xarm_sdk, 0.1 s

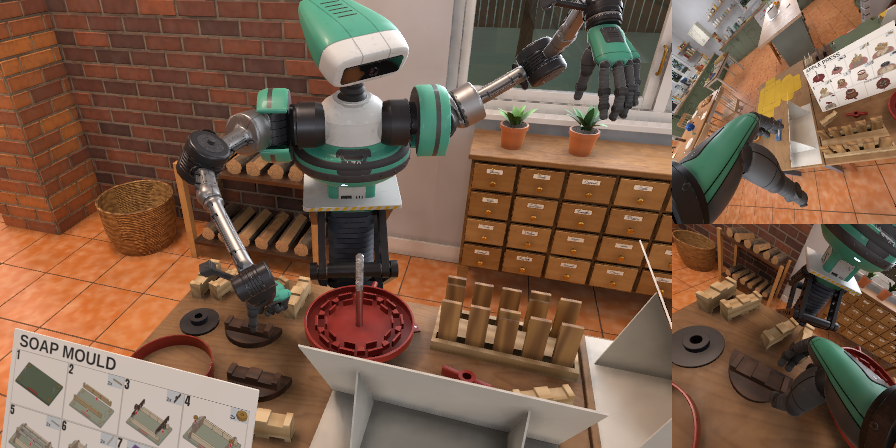R 481 -228 863, -6 -19 -98, -95 32 0, 40, tips 15 19 124, 24 74 125, 6 74 125, -10 40 66, -21 39 60. L 413 431 1305, 0 0 -100, -100 0 0, 96, tips 15 12 123, 21 -106 124, 4 -106 125, -13 -107 122, -28 -104 102. Base. Camera 1321 -72 1598, -86 2 -51, 3 100 -2
right.set_servo_cartesian([481.5, -228.0, 863.5, -179.8, -11.8, -108.6])
right.set_gripper_position(354)
right.move_thumb(15.1, 19.2, 124.4)
right.move_index(23.7, 74.2, 125.2)
right.move_middle(6.1, 74.0, 125.3)
right.move_ring(-9.8, 40.2, 66.1)
right.move_little(-21.4, 39.2, 59.8)
left.set_servo_cartesian([413.1, 431.3, 1305.4, -179.9, 0.0, -90.1])
left.set_gripper_position(850)
left.move_thumb(15.0, 12.0, 123.1)
left.move_index(21.1, -105.6, 124.2)
left.move_middle(4.0, -106.2, 125.3)
left.move_ring(-12.5, -106.9, 121.5)
left.move_little(-28.1, -104.4, 102.2)
base.move(0.0, 0.0, 0.0)

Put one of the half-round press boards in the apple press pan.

right.set_servo_cartesian([479.5, -227.8, 858.1, -179.8, -11.8, -108.7])
right.set_gripper_position(356)
right.move_thumb(15.2, 18.9, 124.4)
right.move_index(23.8, 73.7, 125.3)
right.move_middle(6.0, 74.2, 125.4)
right.move_ring(-9.8, 40.0, 66.3)
right.move_little(-20.8, 39.2, 59.9)
left.set_servo_cartesian([412.8, 431.4, 1305.4, -179.9, 0.0, -90.1])
base.move(0.1, 0.1, 0.0)
